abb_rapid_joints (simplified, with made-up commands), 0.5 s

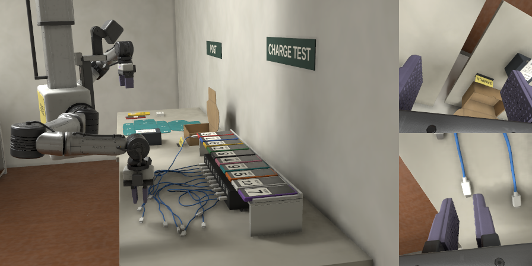R joints 83 131 -91 122 91 -82 104, 132 -618 77, 0 0 -100, 92 -40 0, 21. L joints 123 51 -80 124 128 -106 81, 330 207 347, 0 0 -100, 0 100 0, 94. Torso joints 260. Base. Camera -247 -1973 613, 39 89 -23, 91 -41 -3
T_ROB_R: MoveAbsJ [83.2,131.3,-91.2,122.3,90.6,-82.2,104.3], v10, fine, tool0;
T_ROB_R: g_MoveTo 20.7;
T_ROB_L: MoveAbsJ [122.5,51.0,-79.8,124.2,128.2,-105.9,80.6], v10, fine, tool0;
T_ROB_L: g_MoveTo 94.0;
Set_torso [260.1];
Set_base [0.0,0.0,0.0];

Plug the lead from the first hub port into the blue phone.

T_ROB_R: MoveAbsJ [83.3,129.8,-98.9,121.4,86.5,-75.7,105.7], v100, fine, tool0;
T_ROB_L: MoveAbsJ [122.6,51.0,-79.7,124.0,128.3,-106.0,80.6], v10, fine, tool0;
Set_torso [259.1];
Set_base [0.2,-0.1,0.0];
